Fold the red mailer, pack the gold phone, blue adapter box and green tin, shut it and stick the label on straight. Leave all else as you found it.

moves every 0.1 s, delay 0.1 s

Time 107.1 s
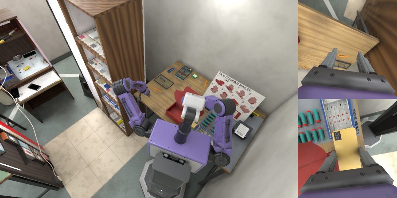C554 R581794408522595477427500432070e601685368 L493797475520593532415500553062e458685404

R472509551e505549536
R478521540e504550532
R485533527e505549526
R493543514e508547521
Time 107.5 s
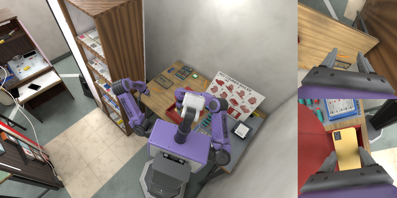C554 R571797427522595476426500432070e602702382 L493797475520593532415500553062e457686404

R497547505e511544516
R500547501e508537511
R501544500e505535509
R501533500e504527506
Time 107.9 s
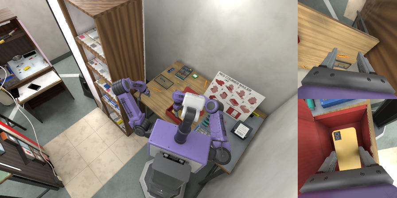C554 R569814430521595477426500432070e604718388 L493797475520593532415500553062e457686404

R501521500e504520504
R501509500e503510502
hold
hold
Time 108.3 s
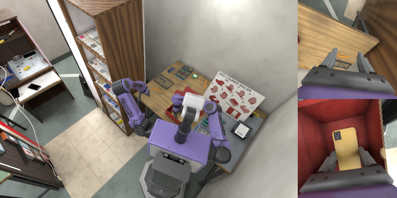C554 R569823430521595477426500432070e605727390 L493797475520593532415500553062e457686404

hold
R500501500501500500511
R500500500
R500492500500500501500
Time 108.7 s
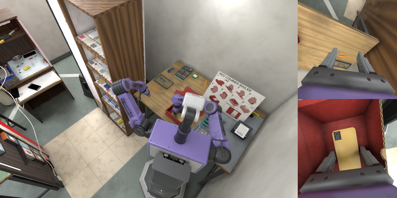C554 R569823430521595478426501432081e606727390 L493797475520593532415500553062e457686404

R500480500
R500464500
R500452499500500500497
R500445499501502500500e508467490
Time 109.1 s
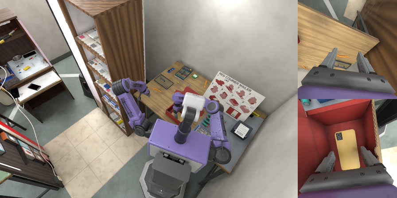C554 R569815430521595478426500432081e607722389 L493797475520593532415500553062e457686404

R501446498502505500496e510467488
R508458490504514500500e517466485
R515473479507522500500e523463480
R521488470509527500500e528463476
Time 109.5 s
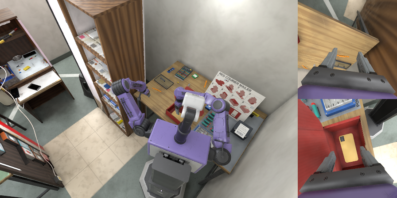C554 R570797428518596480420503441077e611709385 L493797475520593532415500553062e457686404

R524497465510529500500e527466474
R526502463510529500500e525468472
R526503463510529500500e521470470
R526504464509529500500e518471469
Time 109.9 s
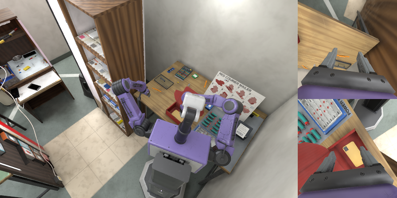C554 R579796416512598487404509473077e621696375 L493797475520593532415500553062e457686404

R527503465509529500500e514472468
R529503466509528500500e510473466
R531502467510528500500e506474465
R533502469510528500500e502475464
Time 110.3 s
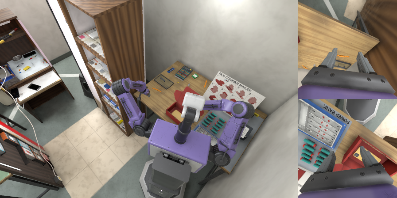C554 R589797403509599496401509511077e626686363 L493797475520593532415500553062e457686404

R534501471509529499500e499477465
R536500473505529498500e499482470
R537499475501529498500e501488475
R538499477496529498500e505493482
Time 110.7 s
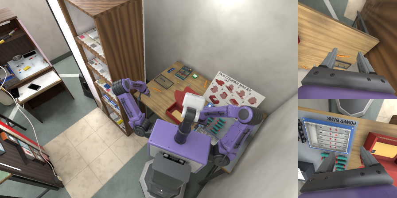C554 R601797393510599502412508546077e626677351 L493797475520593532415500553062e457686404

R536500480494527498500e506497487
R526500486494519498500e504499493
R514500493497510498500e502500497
hold
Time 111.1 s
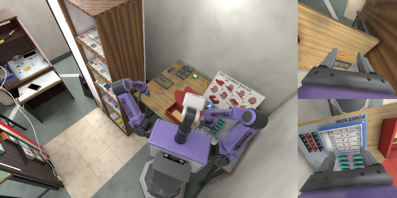C554 R613797386511599493430512570077e629675345 L493797475520593532415500553062e457686404

R501500499
hold
hold
hold
B503500496
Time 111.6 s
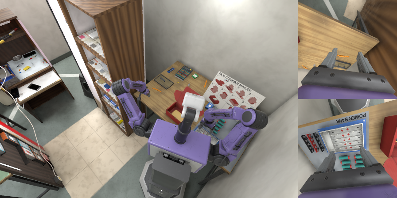C554 R614797386512599493431513571077e629675344 L493797475520593532415500553062e457686404

B514500486
R500500501 B528499471
R503501503499501501500 L503502504 B542498457
B552497446
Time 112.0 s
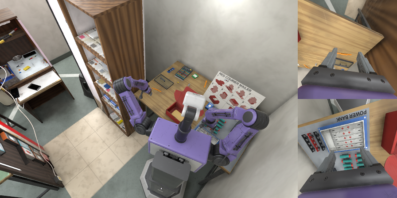C554 R617796387512599493434513574077e631675346 L500796480521592532417500556062e463686412

L505502504 B559497441
R502501500500500500500 B561497439
B559497441
B552497446
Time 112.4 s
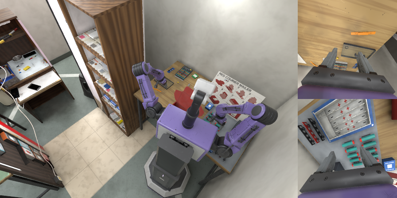C554 R639797395509599490448514584077e645675351 L540797508526593527428500569062e489686446

B543498457
R499499499 B530499471
B515499486
R496498499 L495498497
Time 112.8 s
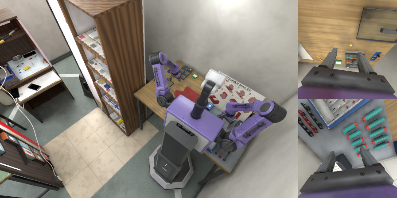C554 R656798399508599489459514590077e655675354 L573798523529593523438500578062e514686468

hold
hold
hold
hold
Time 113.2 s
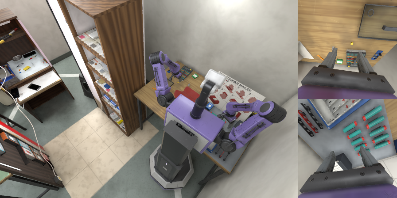C554 R655797398509599489460513591077e656675354 L572797522530593523438500579062e515686469

R497501524501496501500 L520502512 B500500500
R490500545502492502500 L535501522
R486501562503489503500 L548502530501501499500
R487502567503488504500e510522536 L551504534
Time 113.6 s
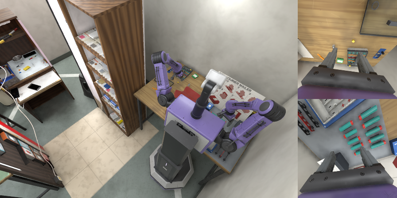C554 R653797408508599491454512588077e657679362 L581797527529593523438500579062e522689474

R488502567503488504500e510524536 L553504534501502499500
R488501565503488504500e508526535 L552502532
R487501564504488504500e504526536 L551501531
R486501565504488504500e501529536 L551502531501501498500
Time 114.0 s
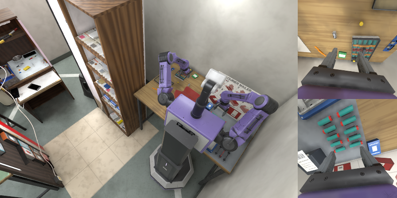C554 R650798429505600494443508582077e659685372 L597799538530592523440500580062e532696480

R486502565504489503500e499530535 L551503533
R488506560503489503500 L551504533
R492521541503493502500 L549505531501501499500
R497534519 L545508527
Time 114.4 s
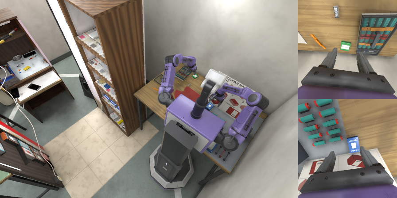C554 R644799454500600498430502572077e659699388 L618800551532592523440500580062e549712486

R499530504 L530520517501501499500
R500515499 L514530507
L503527502
L499515501
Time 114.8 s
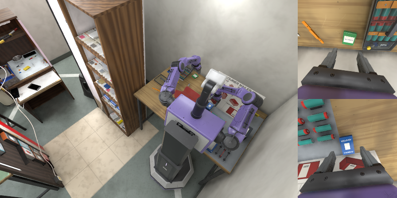C554 R644808457500600499429500571077e658703391 L628808557532592523441500581062e558725487

hold
hold
R501500500
hold
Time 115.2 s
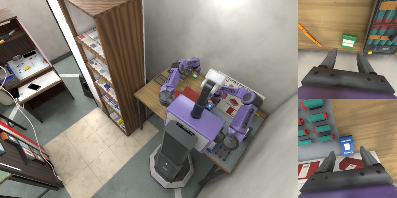C554 R644808457500600500429500571077e658703391 L627810557533592524441500581062e558726487

L500500500
R500502500 L500502500
R500514499 L500511499
R500527499500499500500 L500521498
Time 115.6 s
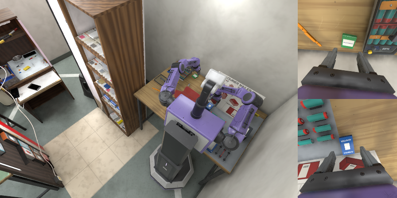C554 R644808457500600500429500571077e658703391 L627810557533592524441500581062e558726487

R500532499 L499526498
R500528500e501517509 L499525499
R499523500e501515507 L499521500
R499520499500500500497e501514506 L500517499501500500497
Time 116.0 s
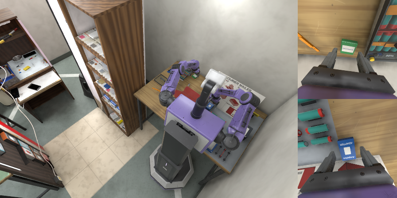C554 R644818457500600500429500570077e658708395 L627818556533592524441500581062e559731487

R500514499 L500511499
hold
R500502500500500500497 L500502500
hold
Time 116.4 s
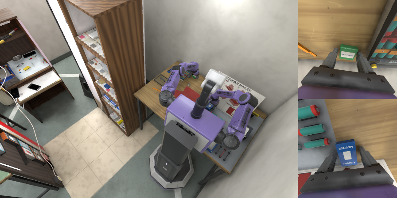C554 R644824457500600500429500570074e658712396 L627823556533591524441499581059e560734487

R500500500500500500497 L500500500500500500497
hold
R500500500500500500497 L500500500500500500497
hold
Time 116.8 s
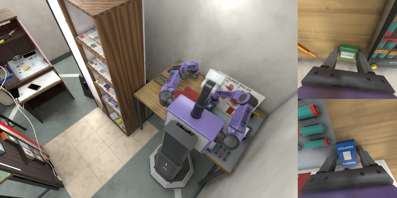C554 R644824457500600499429500570068e658712396 L627823556533591524441499581056e560735487

R500500499500500500497 L500499500500500500497
hold
R500500500500500500497 L500499500500500500497
hold
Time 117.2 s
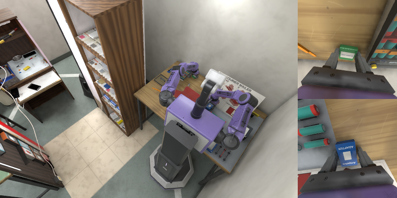C554 R644824457500600499429500570058e658712396 L627823556533591524441499581050e560735487

R500500500500500500497
hold
R500500500500500500497
L500500499
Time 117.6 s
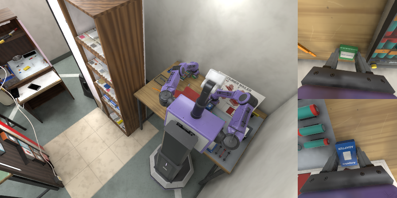C554 R644824457500600499429500570056e658712396 L627823556533591524441499581049e560735487

R500500500500500500497
hold
R500499499501500500497
hold
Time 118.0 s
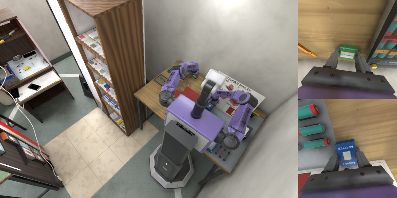C554 R644824457500600499429500570050e658712396 L627823556533591524441499581049e560734487

R500498500 L500499500
R500492500 L500493500
R500483500 L500485500
R502471495500501500500 L500473500
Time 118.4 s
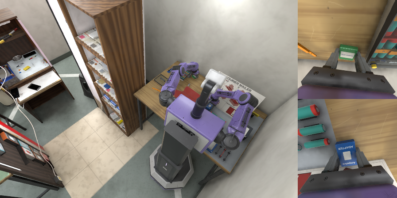C554 R644823457500600500429500570049e658712396 L627823556533591524441499581049e560734487

R505464488 L498465499
R514467472500503500500e512469472 L493461495
R521476457499505500500e516469465 L486464489
R526483447499507500500e519471459 L478469484
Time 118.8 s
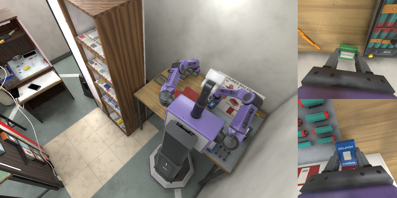C554 R647811451500600500431500572049e662700386 L626810556533591525441499581049e555721487

R528485444499507500500 L474475481
R527486445500507500500 L480485485
R524487449500506500500 L489494492
R517491464499504500500 L497499498499500500500
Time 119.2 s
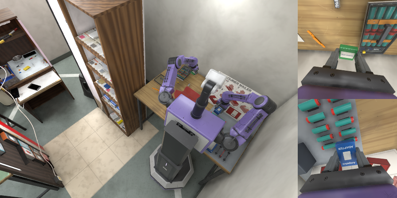C554 R657805431500600501437499578049e667690370 L618802550533591525441499581049e548710485

R510496481499502500500
R504499494
hold
hold
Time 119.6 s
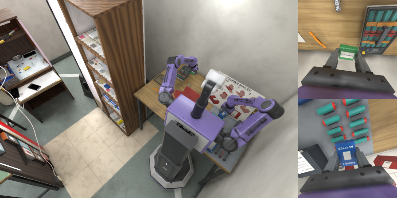C554 R660804424500600500439500579049e667688366 L618802550533591524441500581049e548710486

hold
hold
hold
hold
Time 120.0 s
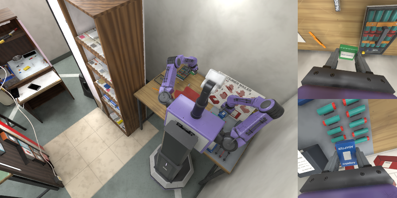C554 R660804424500600500439500579049e667688366 L618802550533591524441500581049e548710486

B497500501
B489500503
B477500506
B464500509
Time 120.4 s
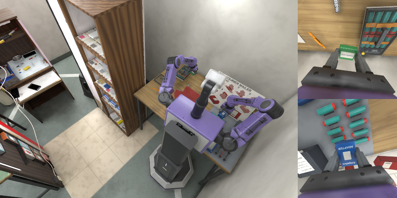C554 R659804423500600500439500579049e666688365 L617803549532592524441500581049e546710484

B454500511
B445499514
B439499516
B435499516
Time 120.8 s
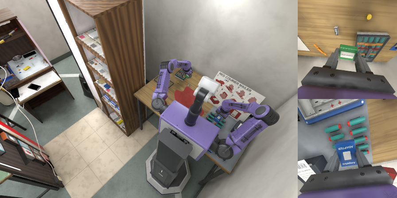C554 R645804412500600500436500577049e654688355 L598802536532591525438500579049e530710470

B434499515
B435499516
B439499515
B444499514
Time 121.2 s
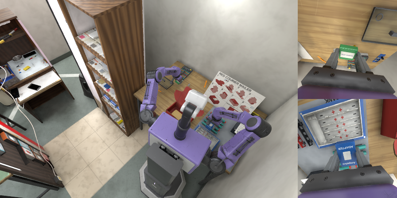C554 R624804394500600500433500574049e636688338 L572802516531591527435500576049e507710447

B452499512
B463500508
B475500505
B487500503
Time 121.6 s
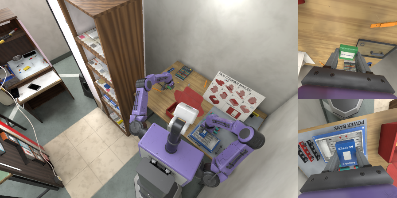C554 R609803380500600500430500571049e624688325 L552801500530591528432500573049e491710429

hold
hold
hold
hold
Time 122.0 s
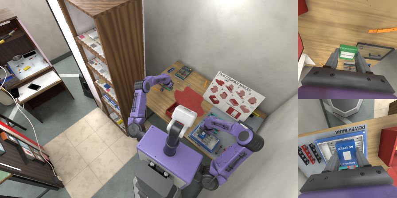C554 R608804379500600500430500571049e622688322 L550802499529591528432500573049e488710426

hold
R492482507
R485469518500501500500
R474469532
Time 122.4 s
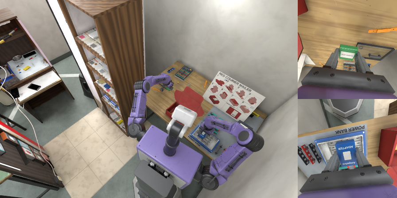C554 R607802379500600500430500571049e622688322 L550802498530591528432500573049e488710426

R466482540500501500500e480503525
R461494546500501500500e477512536
R461498549e476516539
R462500550500501500500e473519539
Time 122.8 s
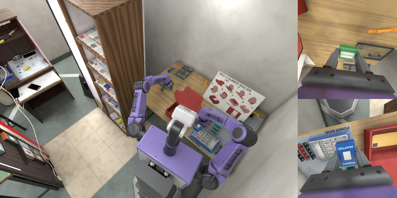C554 R594794395500600500431500572049e612689333 L550802498530591528431500573049e488710426

R463500550e472522537
R464503550501501500500e472526535
R468507548
R476518540501501501500
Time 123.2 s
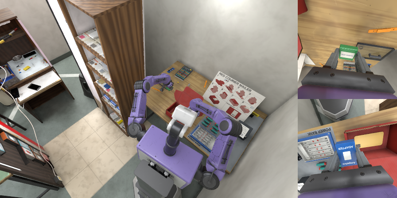C554 R583794411501600499431501573049e604695343 L550802498529591528432500573049e488710426

R486530531
R495540518
R500544508
R501545501e504529511
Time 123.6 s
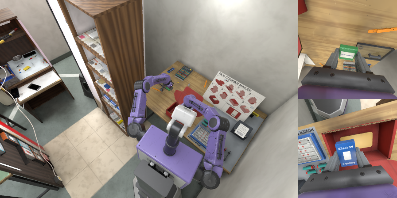C554 R576805423499600499432500573049e597710354 L550802499530591528432500573049e488710426

R501542499e507529509
R501532499e506522506
R501520500e501513504
R500509500e500506502
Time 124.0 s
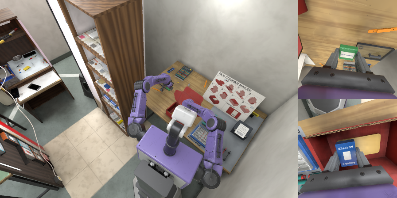C554 R576818423499600500432500573049e599718357 L550802498530591528432500573049e488710426

R500503500501500499511 L498497498
L490483490
R501498499 L482469479
R501489499500500500500 L481471462
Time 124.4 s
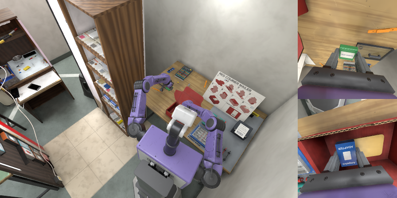C554 R576821424500600500432500573049e599719357 L549801498529591528432500573049e487708425

R500477499 L484484447
R500461499 L490496438
R500450499500499500504 L495500436
R502444498499494501500e510472485 L502500435
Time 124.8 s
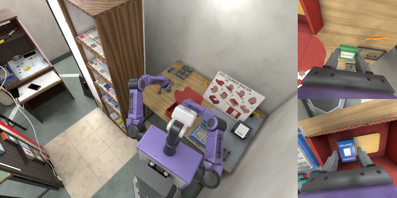C554 R576811423500600501432500573064e599711354 L543793478530591528432500573049e481690413

R504446493499487503500 L508500435500501500500
R514460479499478505500 L518500439
R524476465499471506500 L528500444
R531489456499467506500 L540500450
